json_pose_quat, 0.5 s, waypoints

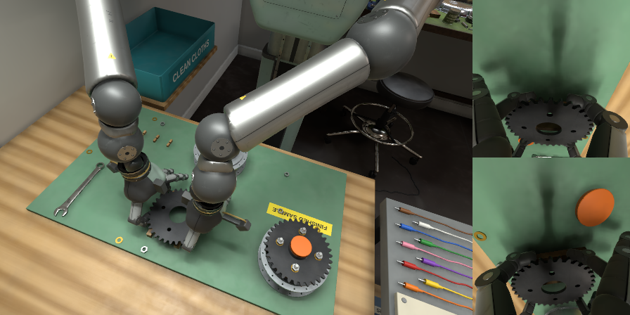R 602 -175 27, -4 15 -99, -100 7 5, 44, tips 0 -31 129, 23 103 129, 0 30 131, -23 102 129. L 611 -53 26, -5 -13 -99, 100 -8 -4, 44, tips 0 32 129, 23 -102 130, 0 -30 131, -23 -103 129. Base. Camera 869 65 626, -64 -15 -76, -34 94 10
{"right": {"position": [0.602, -0.175, 0.027], "rotation": [0.034, -0.680, 0.729, 0.068], "gripper": 0.044, "thumb": [0.000, -0.031, 0.129], "index": [0.023, 0.103, 0.129], "middle": [0.000, 0.030, 0.131], "ring": [-0.023, 0.102, 0.129]}, "left": {"position": [0.611, -0.053, 0.026], "rotation": [0.029, 0.731, 0.679, -0.064], "gripper": 0.044, "thumb": [0.000, 0.032, 0.129], "index": [0.023, -0.102, 0.130], "middle": [0.000, -0.030, 0.131], "ring": [-0.023, -0.103, 0.129]}, "base": [0.000, 0.000, 0.000]}

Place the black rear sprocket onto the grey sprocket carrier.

{"right": {"position": [0.602, -0.173, 0.070], "rotation": [0.031, -0.682, 0.728, 0.054], "gripper": 0.042, "thumb": [0.000, -0.030, 0.128], "index": [0.023, 0.102, 0.129]}, "left": {"position": [0.610, -0.055, 0.066], "rotation": [0.043, 0.731, 0.678, -0.068], "gripper": 0.042, "thumb": [0.000, 0.031, 0.129], "index": [0.023, -0.103, 0.129], "middle": [0.000, -0.028, 0.130]}}
